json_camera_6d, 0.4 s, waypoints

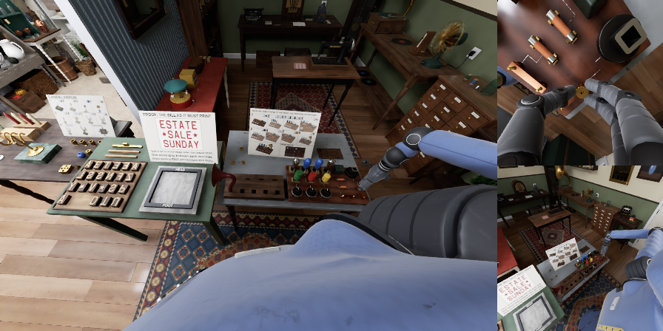R 630 112 913, 1 59 81, 78 -51 36, 14, tips 0 -18 176, 15 17 178, -15 18 178. Base. Head -20 54. Camera 883, -1 -58 -81
{"arm": {"position": [0.630, 0.112, 0.913], "rotation": [-0.624, -0.630, 0.462, 0.781, -0.510, 0.360], "gripper": 0.014, "thumb": [0.000, -0.018, 0.176], "index": [0.015, 0.017, 0.178], "middle": [-0.015, 0.018, 0.178]}, "base": [0.000, 0.000, 0.000], "head": [-0.350, 0.949]}

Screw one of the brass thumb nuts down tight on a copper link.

{"arm": {"position": [0.632, 0.111, 0.912], "rotation": [-0.992, -0.097, 0.084, 0.128, -0.806, 0.578], "gripper": 0.022, "thumb": [0.000, -0.022, 0.176], "index": [0.015, 0.021, 0.178], "middle": [-0.015, 0.022, 0.178]}, "base": [0.000, 0.000, 0.000], "head": [-0.350, 0.949]}
